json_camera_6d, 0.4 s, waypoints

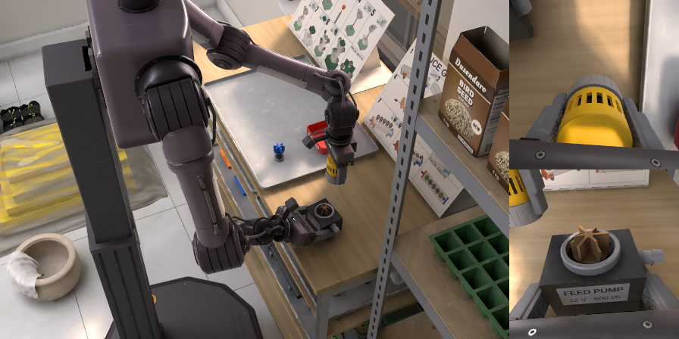R 177 135 1826, 81 -8 58, 50 62 -61, 80. L 223 6 1896, 4 69 73, -25 -70 67, 57. Base. Camera 1454, -3 -69 -73
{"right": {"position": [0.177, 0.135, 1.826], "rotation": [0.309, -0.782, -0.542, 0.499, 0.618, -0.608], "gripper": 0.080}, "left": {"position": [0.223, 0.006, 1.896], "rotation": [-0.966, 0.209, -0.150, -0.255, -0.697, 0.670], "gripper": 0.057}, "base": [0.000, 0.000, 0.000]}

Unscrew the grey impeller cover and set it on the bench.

{"right": {"position": [0.176, 0.134, 1.825], "rotation": [0.306, -0.781, -0.545, 0.499, 0.619, -0.607], "gripper": 0.067}, "left": {"position": [0.224, 0.010, 1.897], "rotation": [-0.966, 0.209, -0.150, -0.255, -0.697, 0.671], "gripper": 0.045}, "base": [0.000, 0.000, 0.000]}
